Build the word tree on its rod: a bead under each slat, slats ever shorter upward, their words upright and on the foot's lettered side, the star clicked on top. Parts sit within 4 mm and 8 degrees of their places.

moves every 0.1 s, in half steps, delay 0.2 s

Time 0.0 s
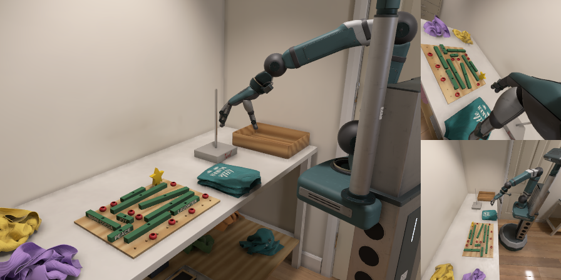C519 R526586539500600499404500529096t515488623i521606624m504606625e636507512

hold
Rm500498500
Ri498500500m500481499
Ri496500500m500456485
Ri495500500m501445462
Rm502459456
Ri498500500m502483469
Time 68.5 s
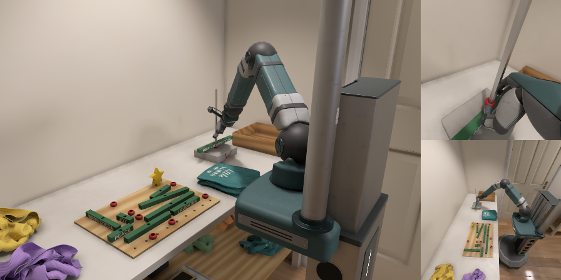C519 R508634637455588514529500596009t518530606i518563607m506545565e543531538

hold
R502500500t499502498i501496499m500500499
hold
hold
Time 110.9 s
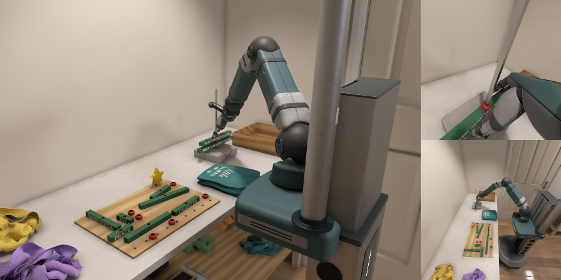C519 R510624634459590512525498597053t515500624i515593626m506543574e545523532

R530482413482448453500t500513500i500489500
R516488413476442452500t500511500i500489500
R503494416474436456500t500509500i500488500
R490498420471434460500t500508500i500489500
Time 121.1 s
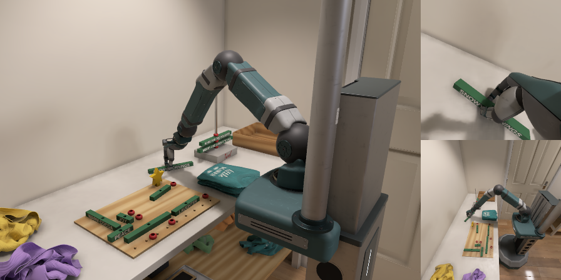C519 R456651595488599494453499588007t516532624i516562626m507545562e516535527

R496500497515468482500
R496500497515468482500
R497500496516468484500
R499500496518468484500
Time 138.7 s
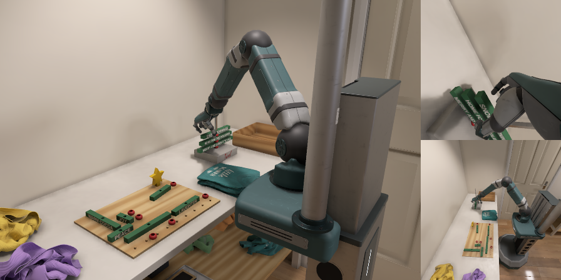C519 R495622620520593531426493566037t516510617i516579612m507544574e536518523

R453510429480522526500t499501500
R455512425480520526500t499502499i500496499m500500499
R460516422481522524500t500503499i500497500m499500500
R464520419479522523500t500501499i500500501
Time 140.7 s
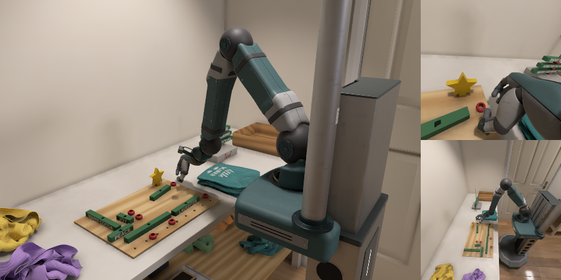C519 R470645555454588491480500598019t517523606i517571607m506544575e521517512

hold
R490506499500498500500
R480512495500496500500
R476514495500496500500
R480512495500496500500
R490516497
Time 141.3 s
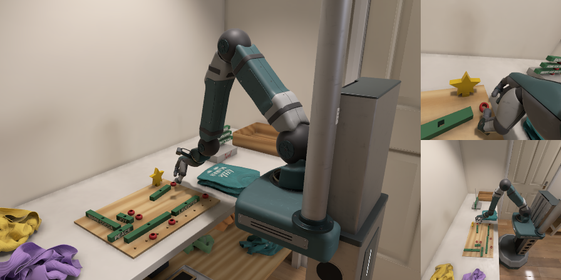C519 R467647554454588490479500598019t517523606i517571607m506544575e520518513

R496520499
R500520500
R500518500
R500514500
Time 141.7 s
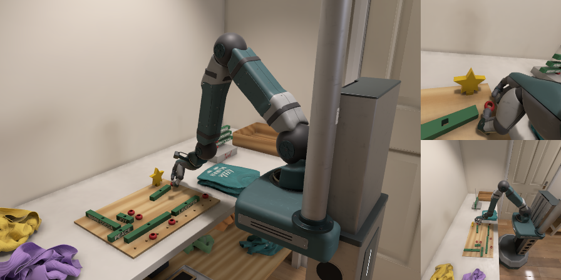C519 R465651554454588490477500597019t517523606i517571607m506544575e517521514

R500510500
hold
hold
Rt500505500i500495500
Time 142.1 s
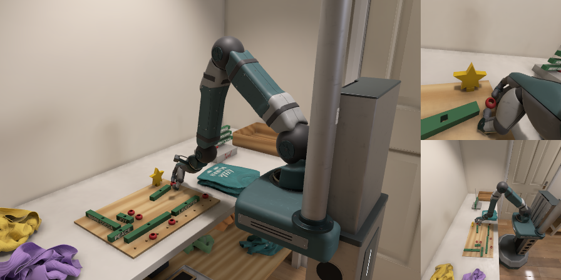C519 R465653554454588490477500597019t517523606i517571607m506544575e515523515

hold
hold
Ri500495500
hold
Rt500501500i500495500
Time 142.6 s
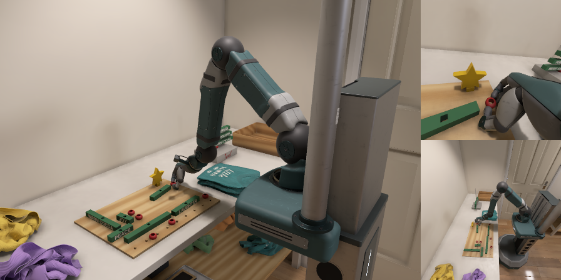C519 R465653554454588490477500597013t517528606i517567608m506544575e515523515

Rt500499500i500499500
Rt500501499i500498498m500500498
Rt500502499m500500497
Rt501504499i501496499m500500497
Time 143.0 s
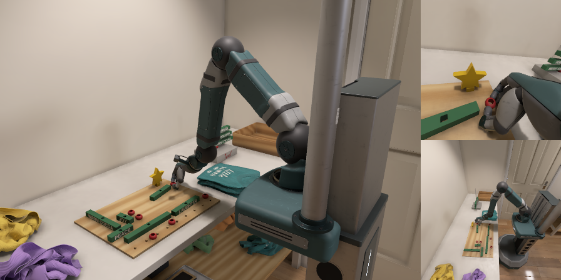C519 R465653554454588490477500597011t517528606i518563608m506544574e515523515

Rm500500497
Rt500503499m500500497
Rm500500497
R500498500m500500497
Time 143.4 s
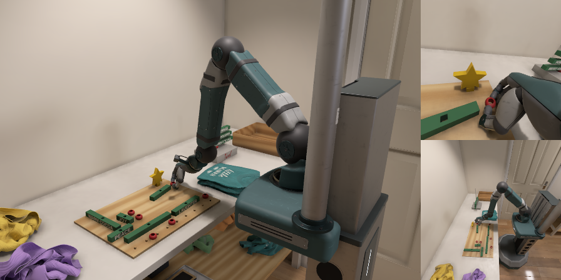C519 R465653554454588490477500597009t518529606i518563608m506544570e515523515

R500486500m500500497
R500474500
R502468502m500501498
R505466507500502500500
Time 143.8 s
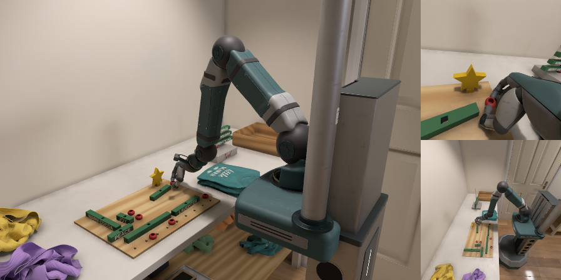C519 R465652554454588490477500597009t518530606i518563608m506544567e516523515

R513466522498506500500
R521464539498510500500
R531454557498514500500
R542444566498518500500
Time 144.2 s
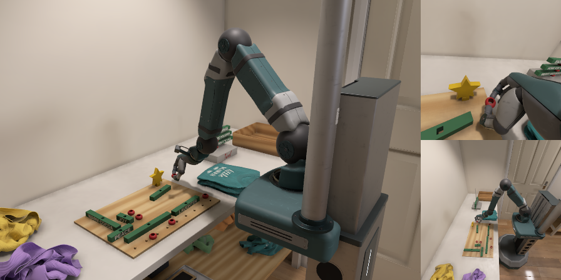C519 R467644557454588491480500598009t518530606i518563608m506545565e520517512

R547438571498518500500
R551436571500518498500
R551434571500516498500
R553430570500516498500
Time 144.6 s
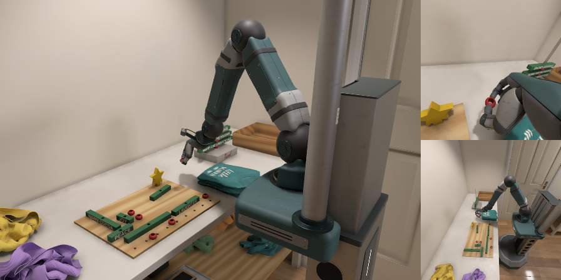C519 R475633570453588495493502600009t518530606i518563608m506545565e529511511

R554430568500516498500
R554428568500514498500
R554428568502514498500
R554428566502514498500
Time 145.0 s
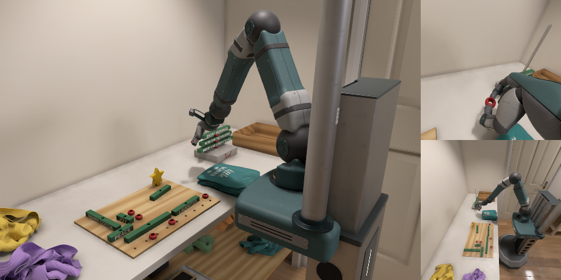C519 R486618585454589500504502600009t518530606i518563608m506545565e539506507

R554426564502512498500
R552424565502512498500
R550424565502512498500
R548426567502510498500
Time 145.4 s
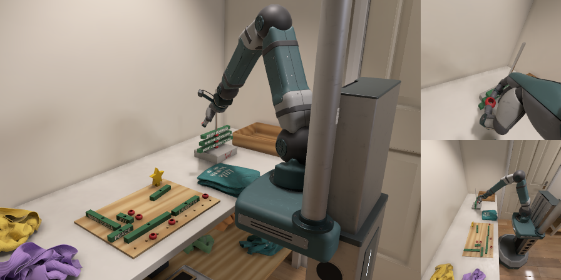C519 R497601600455589507515500599009t518530606i518563608m506545565e547502503

R545426571502510498500
R541426574502510498500
R536430577502510500500
R530436581502510502500
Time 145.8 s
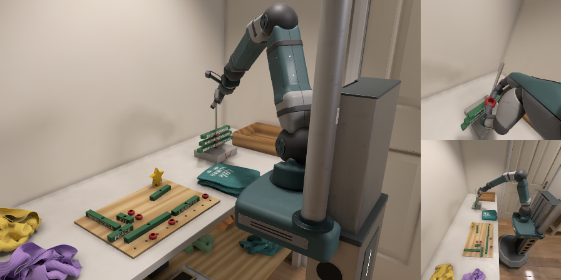C519 R506585614457589511522499598009t518530606i518563608m506545565e550502504

R520446579500510502500
R512458574500508502500
R505472557500506502500
R501484538500504502500
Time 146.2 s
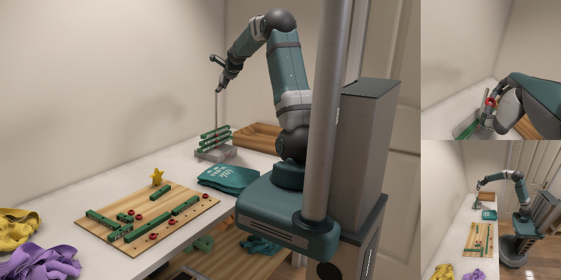C519 R511574631456589513528500596009t518530606i518563608m506545565e550506512

R502494518
R501498506
hold
hold
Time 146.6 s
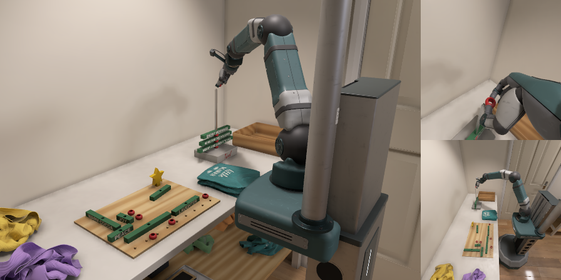C519 R511572636456589514530500595009t518530606i518563608m506545565e549508516

hold
hold
Rt500501499i500495497m500500499
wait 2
R494502503
